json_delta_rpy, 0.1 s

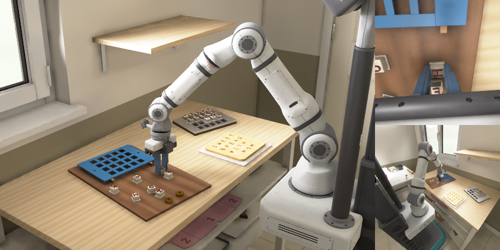R 535 218 30, 1 1 -100, -13 -99 -1, 22. Base. Camera -370 1370 834, 52 -76 -40, -82 -57 0

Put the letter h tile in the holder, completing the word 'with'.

{"arm": {"position": {"x": 0.0, "y": 0.0, "z": 5.0}, "grip": 0.00}}
